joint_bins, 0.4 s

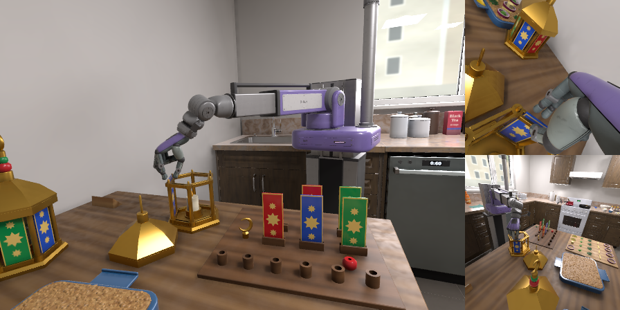R joints 13 90 170 -23 -59 41, 774 -218 1008, 2 -1 -100, 68 -73 2, 17, tips 15 31 122, 24 63 123, 6 64 123, -8 29 72, -18 31 65. Torso joints 711. Base. Camera 1231 412 1200, -76 -62 -19, -62 78 -6

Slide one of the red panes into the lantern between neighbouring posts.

127 134 127 131 124 122 43 128 128 128 128 128 128 128 128 128 128 130 132 128 129 132 128 128 128 128
